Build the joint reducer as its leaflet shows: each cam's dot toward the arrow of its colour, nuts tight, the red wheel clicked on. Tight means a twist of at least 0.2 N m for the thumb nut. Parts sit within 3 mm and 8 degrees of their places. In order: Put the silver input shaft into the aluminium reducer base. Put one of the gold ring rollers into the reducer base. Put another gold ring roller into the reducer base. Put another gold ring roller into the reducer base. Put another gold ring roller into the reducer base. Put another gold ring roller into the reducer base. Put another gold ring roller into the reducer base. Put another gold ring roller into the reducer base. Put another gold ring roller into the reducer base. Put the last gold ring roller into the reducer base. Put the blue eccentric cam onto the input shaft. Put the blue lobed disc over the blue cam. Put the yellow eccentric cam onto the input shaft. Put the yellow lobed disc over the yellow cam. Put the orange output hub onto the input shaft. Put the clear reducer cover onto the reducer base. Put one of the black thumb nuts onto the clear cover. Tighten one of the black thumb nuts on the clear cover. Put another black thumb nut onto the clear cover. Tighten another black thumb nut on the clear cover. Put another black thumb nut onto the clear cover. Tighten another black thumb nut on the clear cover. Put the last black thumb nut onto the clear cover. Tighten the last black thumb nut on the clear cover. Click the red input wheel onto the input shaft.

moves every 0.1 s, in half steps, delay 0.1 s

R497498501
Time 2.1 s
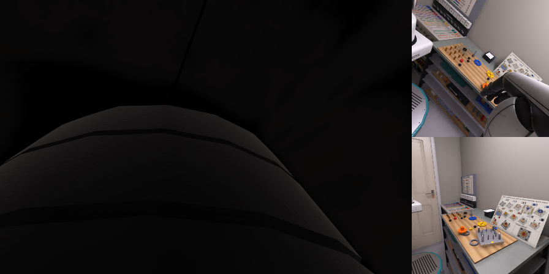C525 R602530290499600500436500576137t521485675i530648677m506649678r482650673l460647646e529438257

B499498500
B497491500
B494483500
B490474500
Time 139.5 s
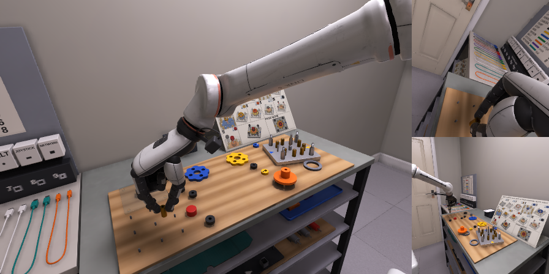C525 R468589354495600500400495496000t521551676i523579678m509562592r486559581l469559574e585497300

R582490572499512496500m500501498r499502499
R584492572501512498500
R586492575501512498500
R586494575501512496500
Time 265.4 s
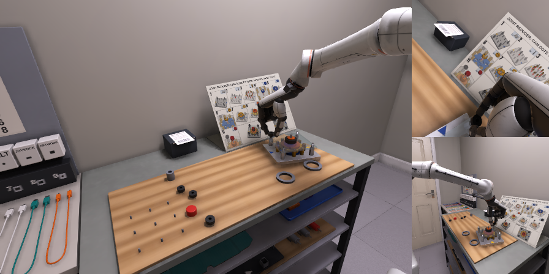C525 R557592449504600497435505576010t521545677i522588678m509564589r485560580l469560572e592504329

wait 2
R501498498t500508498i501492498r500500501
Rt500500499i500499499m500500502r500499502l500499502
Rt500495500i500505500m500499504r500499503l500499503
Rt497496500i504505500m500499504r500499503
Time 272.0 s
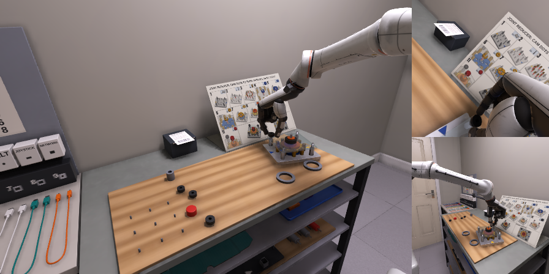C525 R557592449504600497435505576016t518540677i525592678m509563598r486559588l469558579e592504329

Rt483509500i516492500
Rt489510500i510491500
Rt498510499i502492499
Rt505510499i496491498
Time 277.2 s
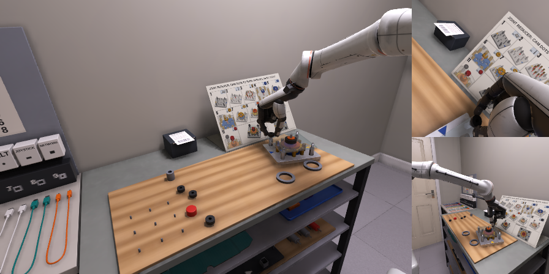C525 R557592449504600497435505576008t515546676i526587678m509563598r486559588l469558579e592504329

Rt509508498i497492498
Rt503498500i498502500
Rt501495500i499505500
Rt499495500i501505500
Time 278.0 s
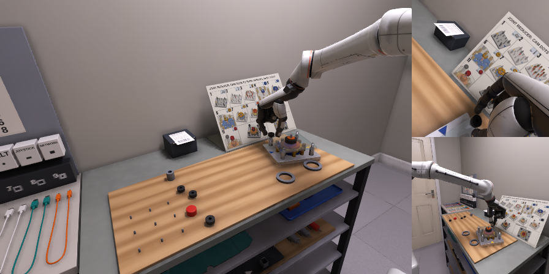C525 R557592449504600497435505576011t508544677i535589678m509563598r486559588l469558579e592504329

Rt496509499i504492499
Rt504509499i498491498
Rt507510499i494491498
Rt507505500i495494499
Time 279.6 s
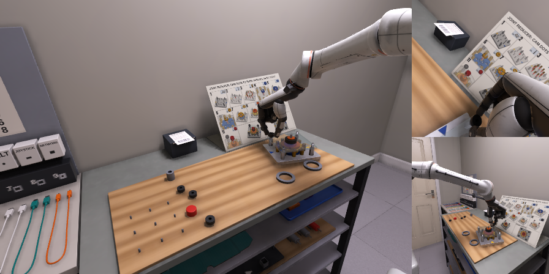C525 R557592449504600497435505576013t521542677i522590678m509563598r486559588l469558579e592504329

Rt489501500i511500500
Rt483506500i516494500
Rt485509500i515492500
Rt492509500i507491500
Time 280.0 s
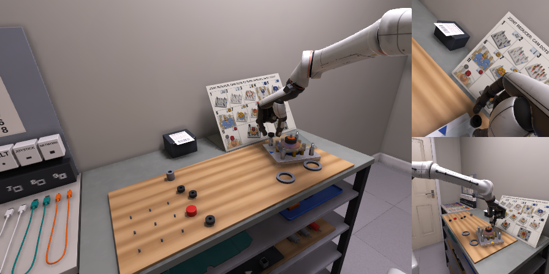C525 R557592449504600497435505576008t505545677i538587678m509563598r486559588l469558579e592504329

Rt501510499i499491499
Rt507510499i495490498
Rt508506499i495493498
Rt507504500i496495498
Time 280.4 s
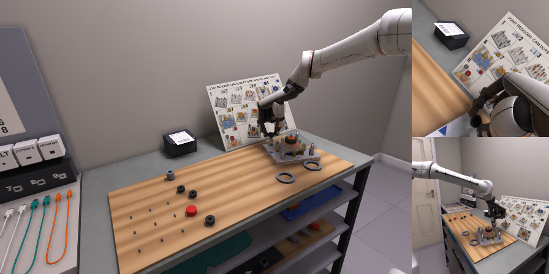C525 R557592449504600497435505576000t505554676i538580678m509563598r486559588l469558579e592504329

Rt508503500i496496498
Rt509503499i495496498
Rt510503499i493496498
Rt511503498i492496497
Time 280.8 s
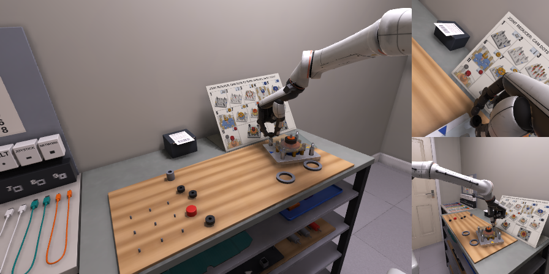C525 R557592449504600497435505576002t509550677i534584678m509563598r486559588l469558579e592504329

Rt511504498i492495497
Rt511506498i493494498
Rt510507498i495493498
Rt505499500i496501500
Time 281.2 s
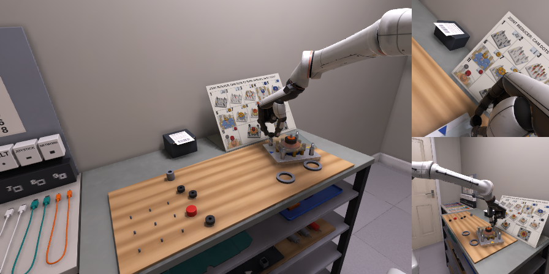C525 R557592449504600497435505576008t518546677i523587678m509563598r486559588l469558579e592504329

Rt503497500i499503500
Rt502495500i500505500
Rt499496500i502504500
Rt491499500i508501500
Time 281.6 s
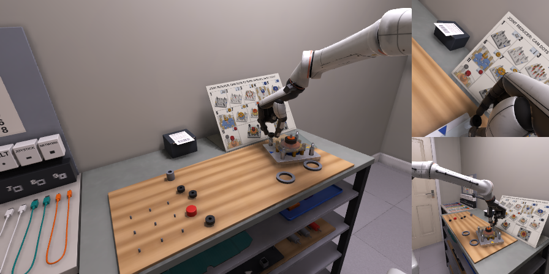C525 R557592449504600497435505576015t521541677i523591678m509563598r486559588l469558579e592504329

Rt485504500i514496500
Rt483509500i516492500
Rt489510499i510491499
Rt498510499i503492499
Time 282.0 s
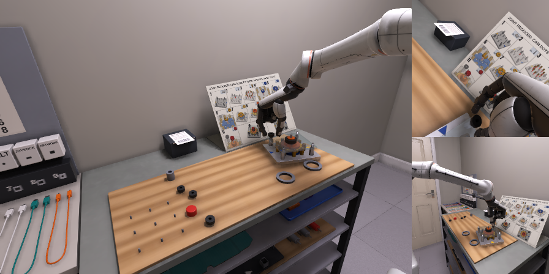C525 R557592449504600497435505576005t503548677i540585678m509563598r486559588l469558579e592504329

Rt505510499i496491498
Rt508509499i495491498
Rt507504500i495494499
Rt507503500i496495499
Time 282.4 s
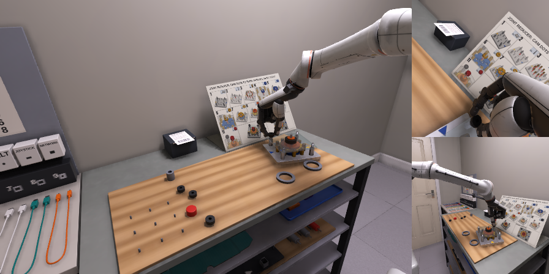C525 R557592449504600497435505576000t505554676i537580678m509563598r486559588l469558579e592504329

Rt508502500i495496498
Rt510503499i495496497
Rt511503498i493496497
Rt512504498i492496497
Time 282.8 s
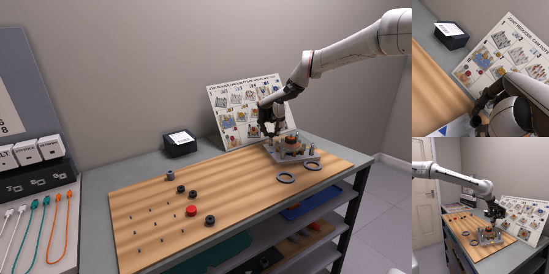C525 R557592449504600497435505576003t510549677i533584678m509563598r486559588l469558579e592504329

Rt512505498i492495498
Rt511507498i494493498
Rt509508498
Rt504498500i498502500
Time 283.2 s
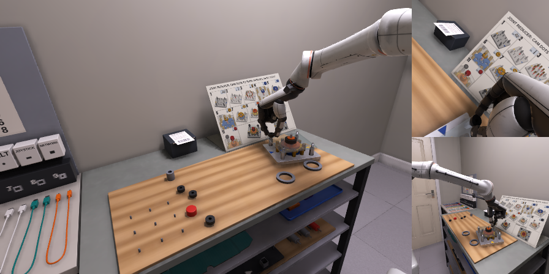C525 R557592449504600497435505576008t519546677i523587678m509563598r486559588l469558579e592504329

Rt502495500i499505500
Ri500505500
Rt495497500i505503500
Rt487502500i512498500
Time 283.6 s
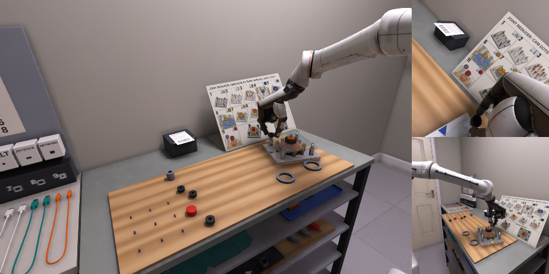C525 R557592449504600497435505576015t520541677i524592678m509563598r486559588l469558579e592504329

Rt483507500i516493500
Rt485509500i513491500
Rt494509499i506491499
Rt503510499i499491498
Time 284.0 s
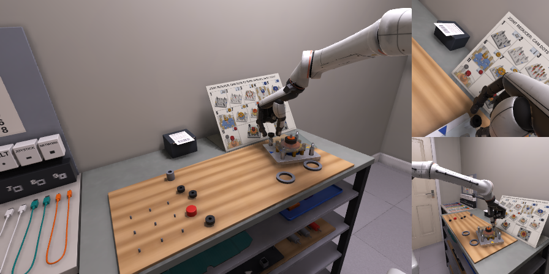C525 R557592449504600497435505576003t502549677i540583678m509563598r486559588l469558579e592504329

Rt508510499i495491498
Rt508506500
Rt507504500i495495499
Rt508503499i495496498
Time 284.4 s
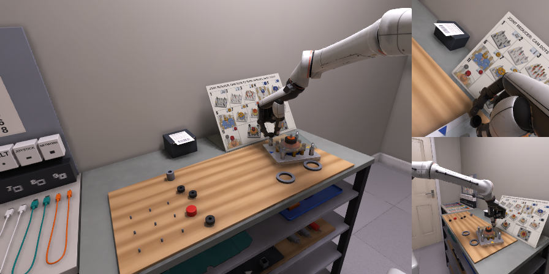C525 R557592449504600497435505576000t506553677i537580678m509563598r486559588l469558579e592504329

R501500498t509503499i494496498
Rt511503498i494496497
Rt512504498i493496497
Rt513505498i493495497
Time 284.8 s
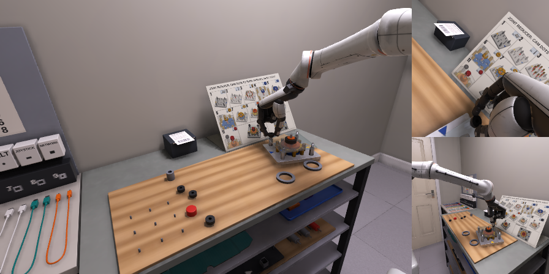C525 R557592449504600497435505576005t511548676i531585678m509563598r486559588l469558579e592504329

Rt512506498i493494498
Rt510507498i495493498
Rt504499500i496501500
Rt502496500i498504500
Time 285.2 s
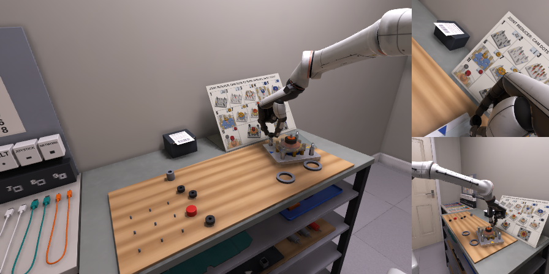C525 R557592449504600497435505576009t520545677i522587678m509563598r486559588l469558579e592504329

Rt501495500i500505500
Rt497497500i503504500
Rt490500500i510500500
Rt484505500i515495500
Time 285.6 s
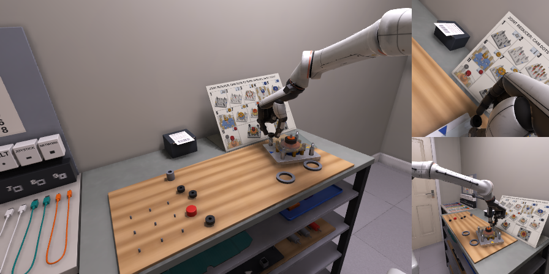C525 R557592449504600497435505576016t517541677i526592678m509563598r486559588l469558579e592504329

Rt484509500i515492500
Rt491509500i509491500
Rt499510499i501491499
Rt506510499i496490498
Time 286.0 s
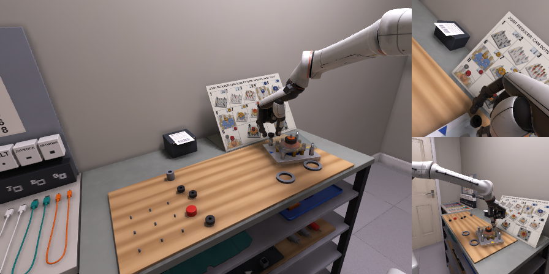C525 R557592449504600497435505576000t503551677i540582678m509563598r486559588l469558579e592504329

Rt507509499i494491498
Rt508504500i496495498
Rt508503500i496496498
Rt509503499i495496497
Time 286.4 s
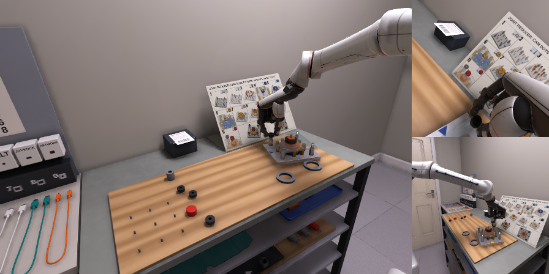C525 R557592449504600497435505576000t506552677i537581678m509563598r486559588l469558579e592504329

Rt510503499i493496498
Rt511503499i492496498
Rt512504498i493495498
Rt511506498i493494498
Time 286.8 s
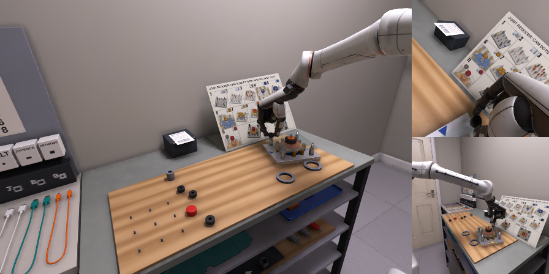C525 R557592449504600497435505576006t513547677i529586678m509563598r486559588l469558579e592504329

Rt510507497i494493497
Rt508508498
Rt504498500i498503500
Rt502495500i500505500
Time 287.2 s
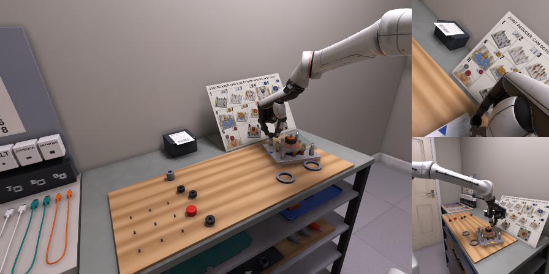C525 R557592449504600497435505576009t520545677i522587678m510563598r486559588l469558579e592504329

Rt499495500i501505500
Rt493498500i507502500
Rt486503500i513498500
Rt483508500i516493500
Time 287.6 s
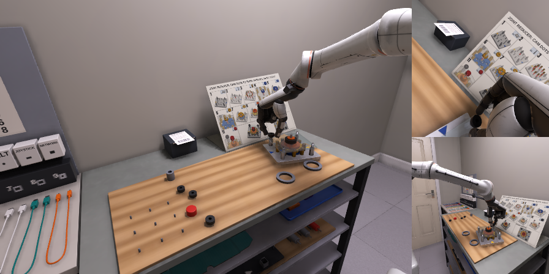C525 R557592449504600497435505576015t514541677i529591678m509563598r486559588l469558579e592504329

Rt487510500i512491500
Rt496510499i504491499
Rt504510499i497491498
Rt508509499i495491498
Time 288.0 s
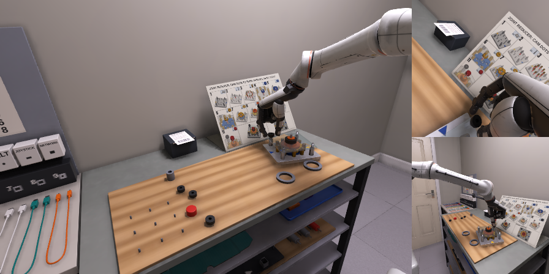C525 R557592449504600497435505576000t504553676i539581677m509563598r486559588l469558579e592504329

Rt508504500i496494499
Ri496495499
Rt508503499i495496498
Rt509503499i494496498
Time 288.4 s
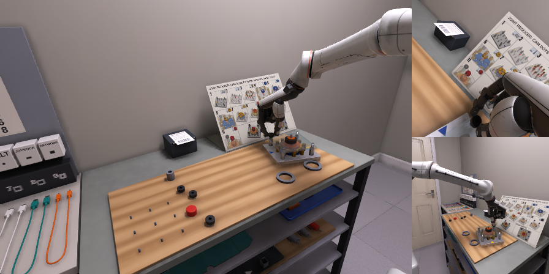C525 R557592449504600497435505576000t507552677i536581678m509563598r486559588l469558579e592504329

Rt511503498i493496497
Rt512504498i493496497
Rt512505498i493495497
Rt511507498i494494498
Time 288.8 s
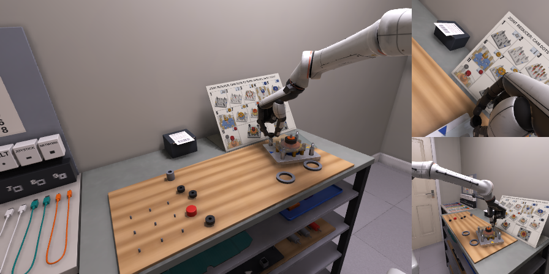C525 R557592449504600497435505576007t514546676i528586678m509563598r486559588l469558579e592504329

Rt509508498i495493498
Rt505499500i497502500
Rt503496500i499504500
Rt501495500i500505500
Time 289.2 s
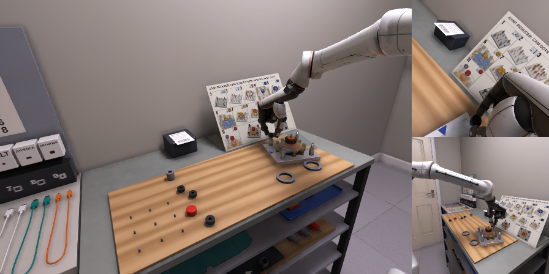C525 R557592449504600497435505576011t520544677i522589678m509563598r486559588l469558579e592504329

Rt496497500i504503500
Rt489501500i511499500
Rt483506500i515494500
Rt484509500i514492500
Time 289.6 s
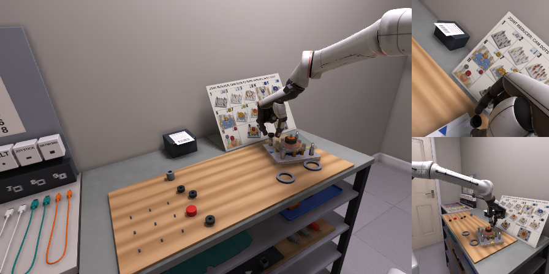C525 R557592449504600497435505576013t511543677i533590678m509563598r486559588l469558579e592504329

Rt492509499i507492499
Rt501510499i500491499
Rt507510499i495490498
Rt509506500i495493499
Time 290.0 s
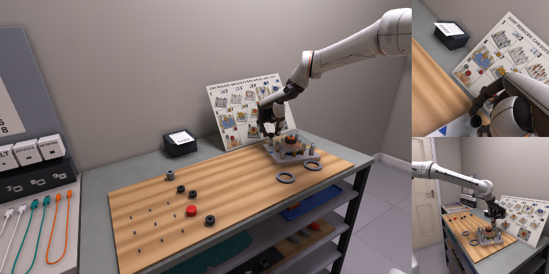C525 R557592449504600497435505576000t504553676i539580677m509563598r486559588l469558579e592504329

hold
Rt508503499i496496498
Rt509503499i495496498
Rt510503499i493497498
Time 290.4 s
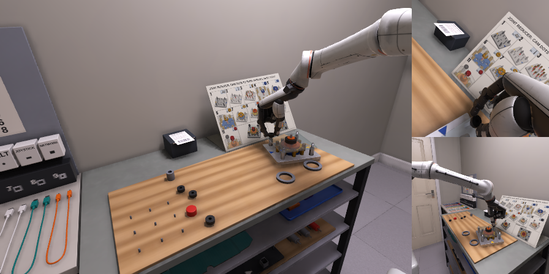C525 R557592449504600497435505576000t507551676i535582678m509563598r486559588l469558579e592504329

Rt512503499i493496498
Rt512504498i492495497
Rt512506498i493494497
Rt511507497i495493497
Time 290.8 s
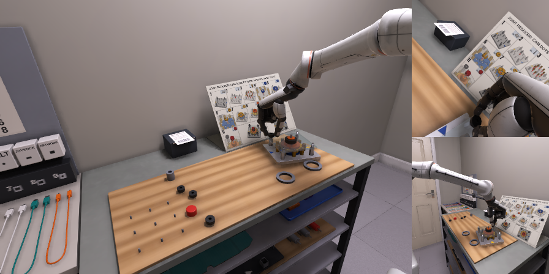C525 R557592449504600497435505576008t516546677i525587678m509563598r486559588l469558579e592504329

Rt505499500i496501500
Rt503497500i498503500
Rt501495500i499505500
Rt499496500i503504500
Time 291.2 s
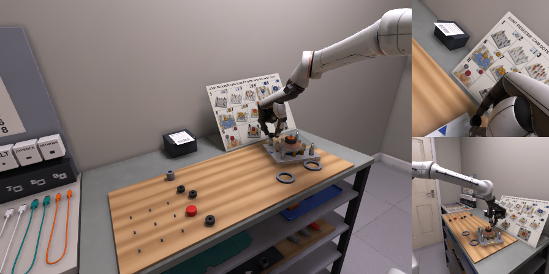C525 R557592449504600497435505576013t521543677i522590678m510563598r486559588l469558579e592504329

Rt492499500i509501500
Rt485504500i514496500
Rt483509500i515492500
Rt489510500i510491500
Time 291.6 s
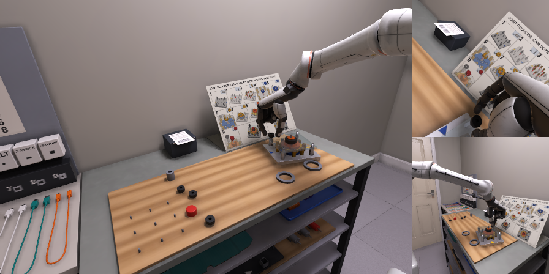C525 R557592449504600497435505576010t507544677i536588678m509563598r486559588l469558579e592504329

Rt498510499i503492499
Rt505510499i497491498
Rt508509499i495491498
Rt507504500i495494499
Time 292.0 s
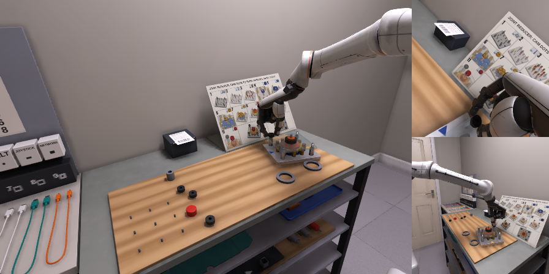C525 R557592449504600497435505576000t505553676i538580677m509563598r486559588l469558579e592504329

Rt508503500i496495499
Rt509503500i495496498
Rt510503499i494496497
Rt511503498i493497497
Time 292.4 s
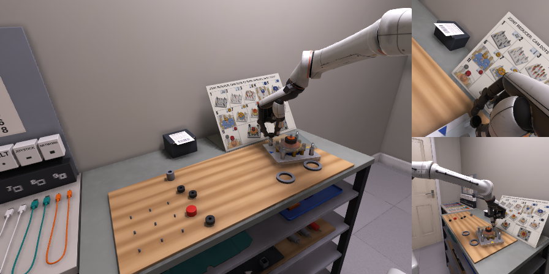C525 R557592449504600497435505576002t508550677i534583678m509563598r486559588l469558579e592504329

Rt512504498i492496497
Rt513505498i493494498
Rt511507498i494493498
Rt509508498i496493498
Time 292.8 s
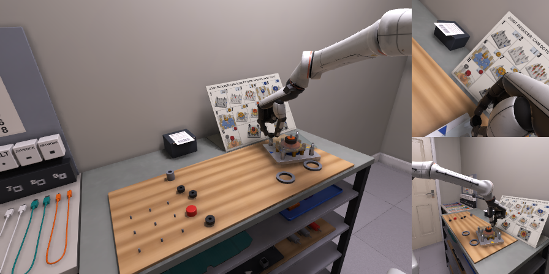C525 R557592449504600497435505576008t518546677i525587678m509563598r486559588l469558579e592504329

Rt503498500i497502500
Rt502495500i499505500
Rt500495500i501505500
Rt495497500i506503500
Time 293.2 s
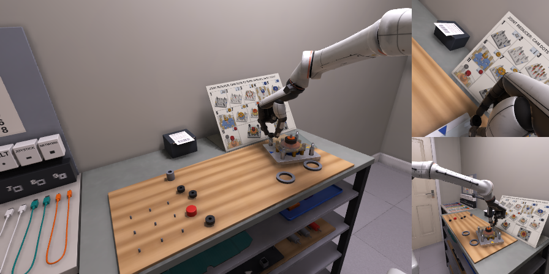C525 R557592449504600497435505576014t521542677i522591678m509563598r486559588l469558579e592504329

Rt487502500i512498500
Rt483507500i516493500
Rt485509500i513492500
Rt494510499i506492499
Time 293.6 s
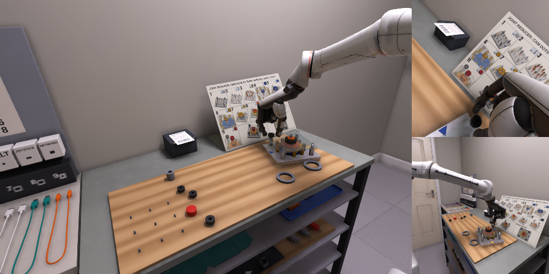C525 R557592449504600497435505576008t504546677i539586678m509563598r486559588l469558579e592504329

Rt502510499i498491498
Rt507510499i494490498
Rt508505500i495493499
Rt508504500i496495499
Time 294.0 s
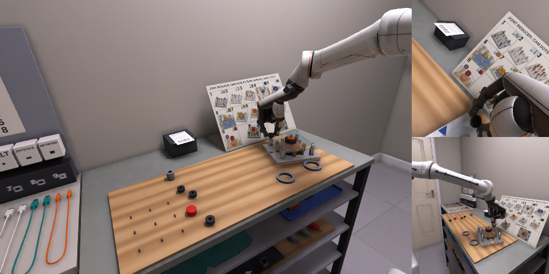C525 R557592449504600497435505576000t505553676i537580678m509563598r486559588l469558579e592504329

Rt509503500i496496498
Rt509503499i494496498
Rt510503498i493496497
Rt511504498i493496497
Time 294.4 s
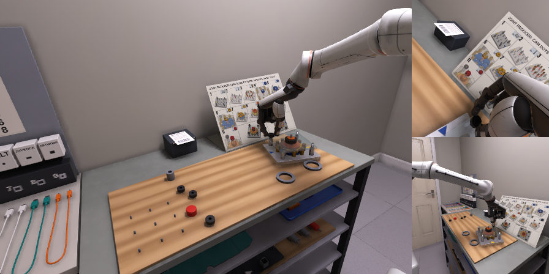C525 R557592449504600497435505576003t509549677i533584678m509563598r486559588l469558579e592504329

Rt512505498i493495497
Rt511506498i493494498
Rt510507498
Rt505499500i497501500
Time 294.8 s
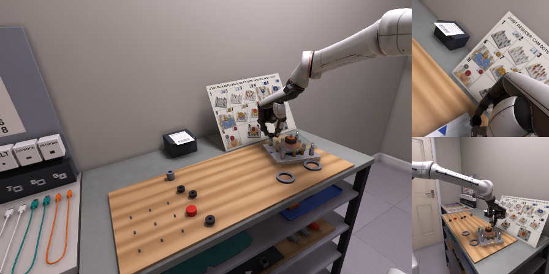C525 R557592449504600497435505576009t519545677i523587678m509563598r486559588l469558579e592504329

Rt503497500i499504500
Rt501495500i499505500
Rt497497500i503504500
R501500498t490500500i510500500
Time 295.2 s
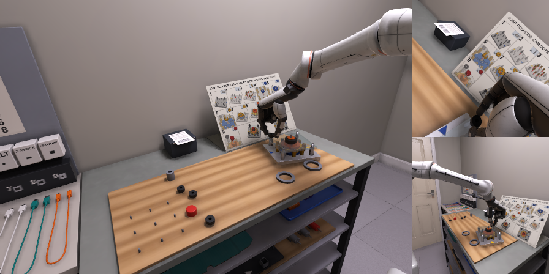C525 R557592449504600497435505576015t521541677i523591678m509563598r486559588l469558579e592504329

Rt484505500i515495500
Rt484509500i515492500
Rt490509499i508492499
Rt499510499i501491499
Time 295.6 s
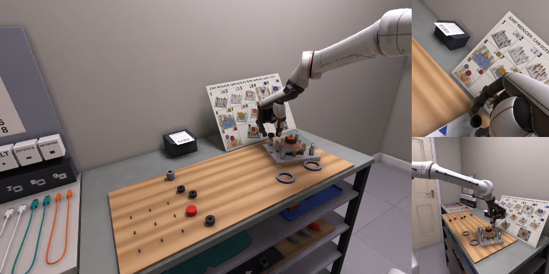C525 R557593449504600497435505576005t502548677i540585678m509563598r486559588l469558579e592504329

Rt506510499i496491498
Rt508509499i495491498
Rt508504500i496495499
Rt508503500i496496499
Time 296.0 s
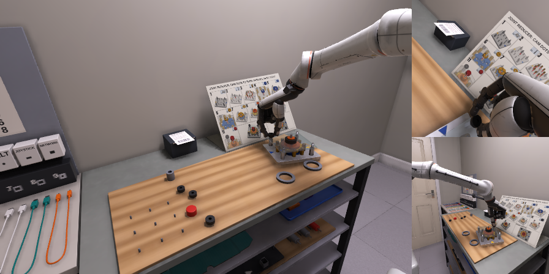C525 R557593449504600497435505576000t505554676i537580678m509563598r486559588l469558579e592504329

Rt509502499i495496498
Rt510502499i494496498
Rt511503498i493496497
Rt512504498i492496497
